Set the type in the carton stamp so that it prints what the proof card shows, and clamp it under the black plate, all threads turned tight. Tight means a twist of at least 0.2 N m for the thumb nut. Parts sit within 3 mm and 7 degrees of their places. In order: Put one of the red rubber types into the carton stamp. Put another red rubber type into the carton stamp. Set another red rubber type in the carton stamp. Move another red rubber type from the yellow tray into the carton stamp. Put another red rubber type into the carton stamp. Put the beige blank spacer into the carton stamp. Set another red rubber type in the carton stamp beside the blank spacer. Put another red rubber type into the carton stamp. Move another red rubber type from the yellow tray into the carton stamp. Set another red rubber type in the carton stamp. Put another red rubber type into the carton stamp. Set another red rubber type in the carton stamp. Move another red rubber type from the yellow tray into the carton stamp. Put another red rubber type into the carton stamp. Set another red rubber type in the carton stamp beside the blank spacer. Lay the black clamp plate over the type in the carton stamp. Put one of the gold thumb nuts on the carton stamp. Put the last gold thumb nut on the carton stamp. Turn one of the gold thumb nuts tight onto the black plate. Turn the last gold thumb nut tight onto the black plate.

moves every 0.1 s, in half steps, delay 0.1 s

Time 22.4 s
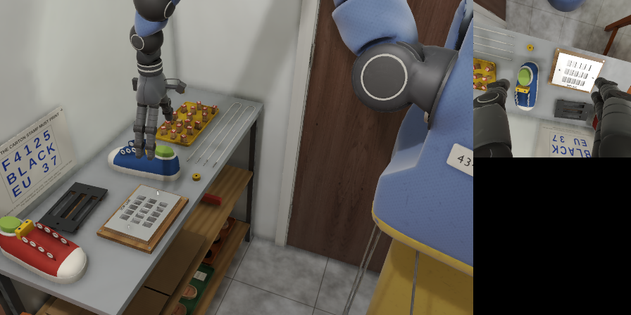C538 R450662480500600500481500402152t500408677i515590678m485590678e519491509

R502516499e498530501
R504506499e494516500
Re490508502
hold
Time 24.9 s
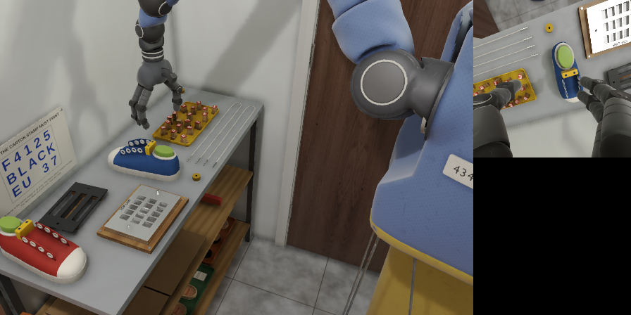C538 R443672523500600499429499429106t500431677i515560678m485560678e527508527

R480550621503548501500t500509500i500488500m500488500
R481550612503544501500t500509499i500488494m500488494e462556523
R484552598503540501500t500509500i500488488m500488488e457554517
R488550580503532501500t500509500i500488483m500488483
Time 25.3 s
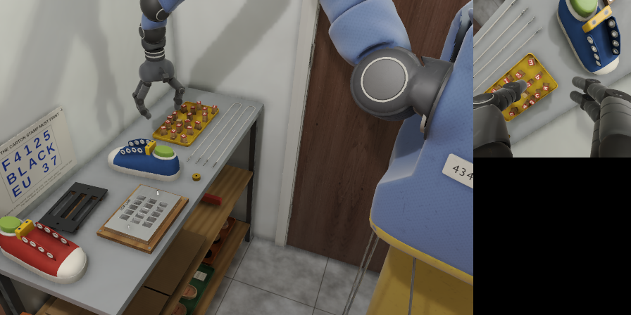C538 R439683549500600499410500457079t500442677i515544675m485544675e523519535

R489550556503524501500t500510498i500489488m500489488
R494548539503516501500t500511491i500490494m500490494
R497548520503508501500t500512486i500490498m500490498
R500544506501504502500t500512485i500487499m500487499
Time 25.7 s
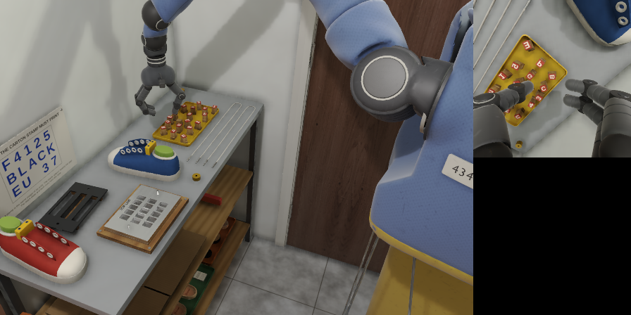C538 R437695561500600499404500473051t500456671i515529661m485529661e519529540

R500530500t500511491i500495500m500495500
R499518498t500508496i500495500m500495500
Rt500506499i500497500m500497500
R501500497t500505500
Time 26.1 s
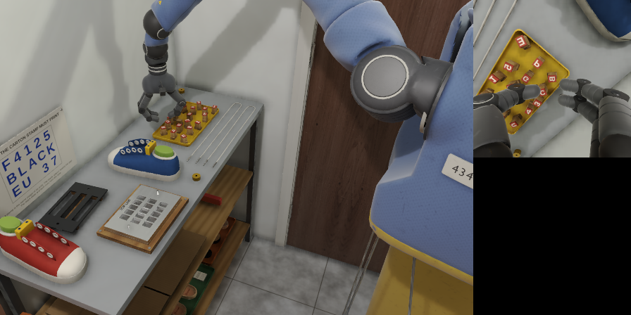C538 R437701561500600499404500474029t500470659i515521660m485521660e516534542

Rt500507500
Rt500507500
Rt500506500
Rt500501499i500499500m500499500
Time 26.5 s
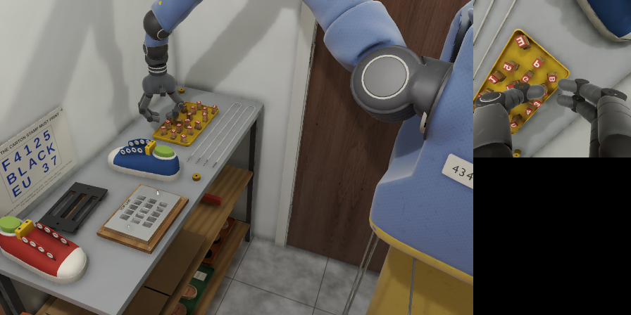C538 R437701561500600499404499474019t500477659i515518660m485518660e516535542

Rt500502498i500497499m500497499
Rt500501500i500499500m500499500
Rt500503499i500498499m500498499
Rt500501501i500501501m500501501
R501496497
R499496496
Ri500501500m500501500
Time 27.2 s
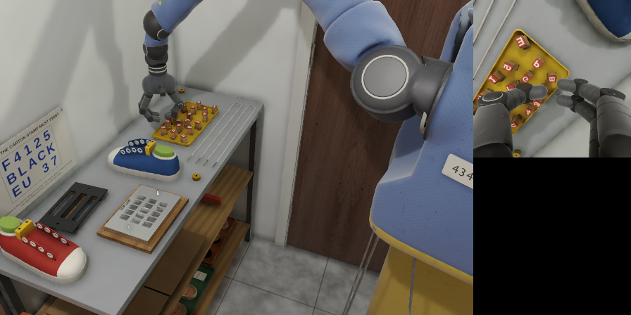C538 R437701561500600499404499473014t500480659i515517660m485517660e516534542

R501498497
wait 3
R502498499
R502506499
R503514497500498500500
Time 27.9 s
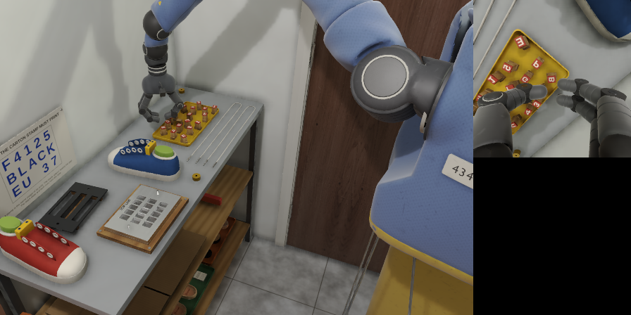C538 R437701561500600499404499473015t500480659i515518660m485518660e516535542

R503526497
R501532497
R499528498
R501516497
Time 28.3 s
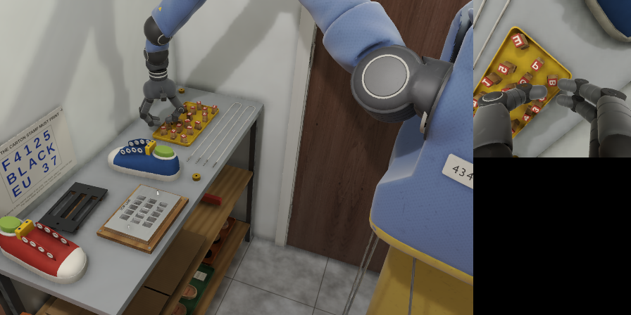C538 R437707561500600499404500473015t500480659i515518660m485518660e514538542

R502508499
R501504497t500504500i500497500m500497500
R501500497t500503499i500498499m500498499
Rt500503500i500497500m500497500
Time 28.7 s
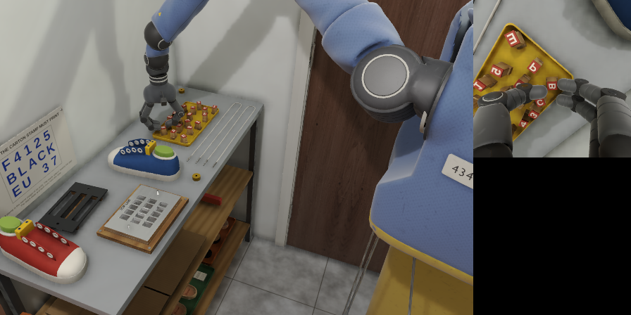C538 R437710561500600499404500473014t500481659i515517660m485517660e513540543

Rt500502499i500498499m500498499
Rt500505497i500496498m500496498
Rt500506496i500495497m500496498
R502496499t500505497m500498499
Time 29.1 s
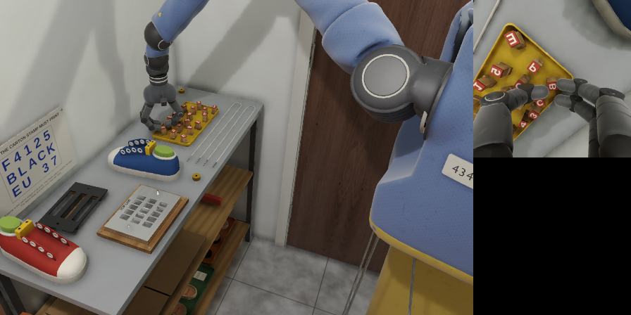C538 R437710561500600499404499473010t500483658i515516660m485514659e513540543

R502482499i500494498m500499500
R501462497t500504498
R502438495502498499500t500503499
R504422488500492500500i500495498
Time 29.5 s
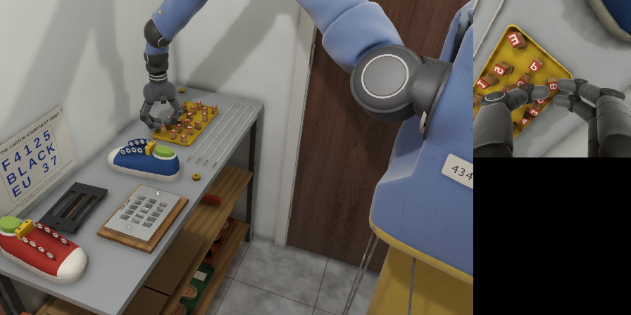C538 R437707561500600499404499473008t500484658i515517661m485512658e514538542

R504416466499476498500t500502499m500501501
R504416438499458496500i500496498
R506418404500436494500t500501499m500502501
R506426378499420492500i500497499
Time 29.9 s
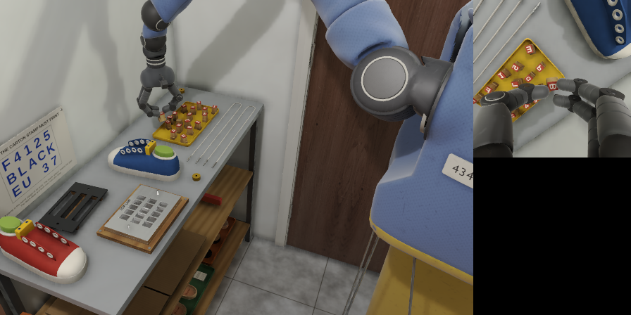C538 R437690554501600500410500457008t500484658i515517661m485512659e519525537

R508448364500410489500t500501500
R508472360500406489500e443454413
R510490359501406491500
R510498359503404490500
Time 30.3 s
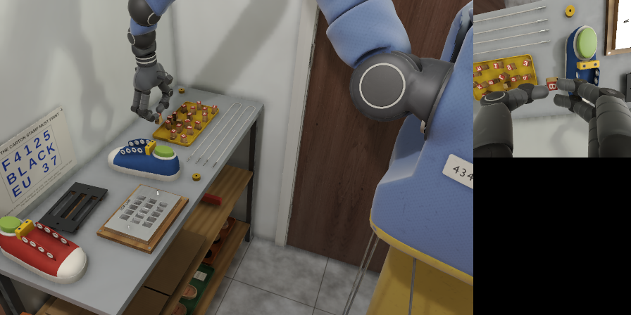C538 R439679528506600503453505412009t500483659i515516661m485514659e513510520

R513498362503406492500
R513498362504408494500
R513496362505408496500
R513498366507410497500t500501499
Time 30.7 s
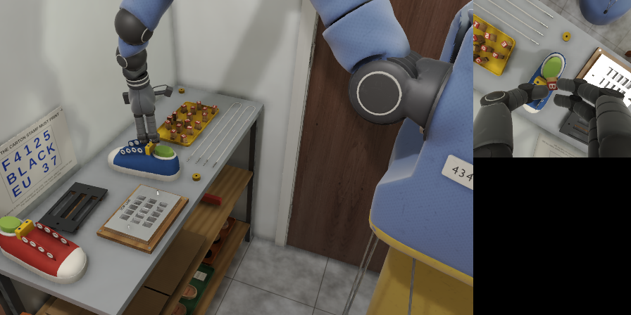C538 R440678498507599511521510403009t500483659i515516661m485514659e502503502

R514504381506420498500e460512464
R512514397504430499500e460526485
R510534419503444501500
R509552439503458501500
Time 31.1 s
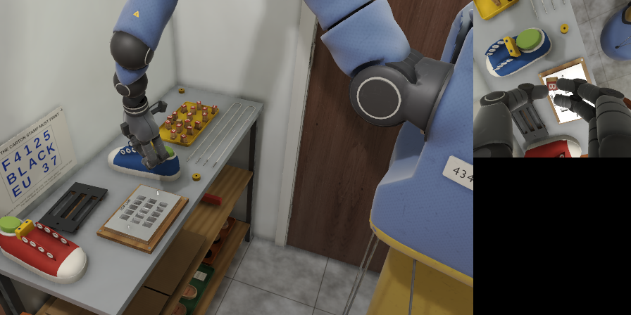C538 R442680472500598519573513433009t500483659i515516661m485514659e494503491

R506566455503470501500t500502499
R503566473501482502500
R504552488
R504530499498498501500
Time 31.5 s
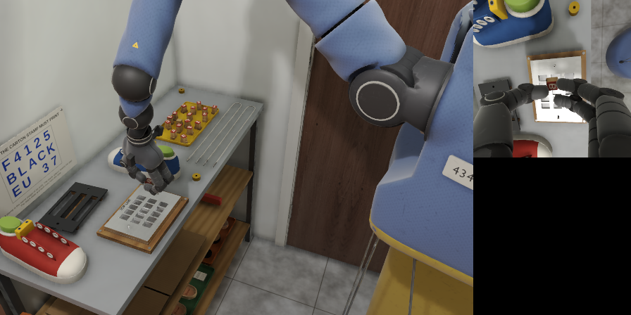C538 R442693462495598521587514453009t500483659i515516661m485514659e482513486

R504510500
R504500500
hold
hold
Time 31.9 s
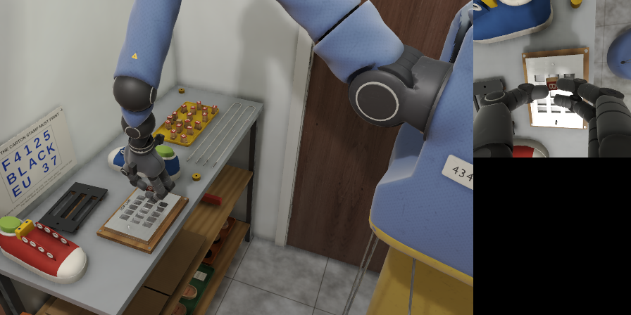C538 R443698462495598520587514453009t500483659i515516661m485514659e479517487

hold
hold
hold
R503498503
hold
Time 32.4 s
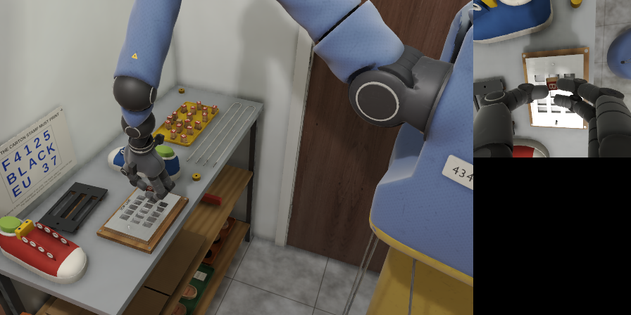C538 R443698462495598520587514453009t500483659i515516661m485514659e479517488

hold
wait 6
R503506501504506499500
R503516501507510495500
R502518499507506495500
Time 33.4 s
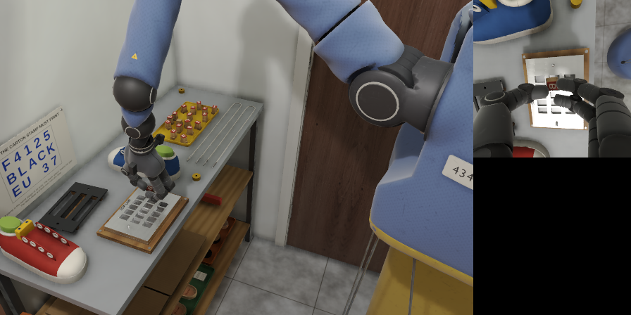C538 R443699463495598521587514452009t500483659i515516661m485514659e478518487

R500514500e479522489
R504510499e485516495
R506506498
R505506496
